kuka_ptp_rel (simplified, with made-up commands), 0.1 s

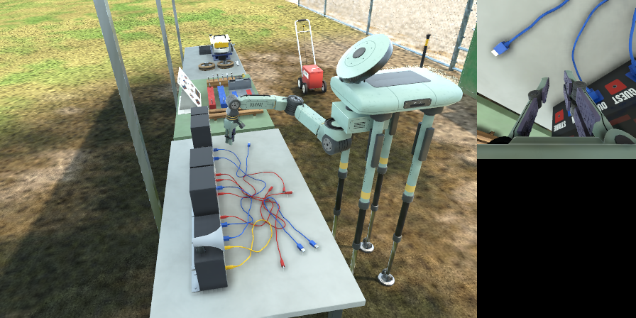R joints 73 102 -79 85 93 -96 55, 738 -305 909, 12 -11 -99, 68 73 0, 26. Torso joints 573. Base. Camera 831 1345 1808, -7 -85 -53, -99 12 -7

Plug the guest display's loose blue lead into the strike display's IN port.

PTP_REL {A1 1.19, A2 0.33, A3 -0.44, A4 0.92, A5 0.49, A6 -0.66, A7 6.02}
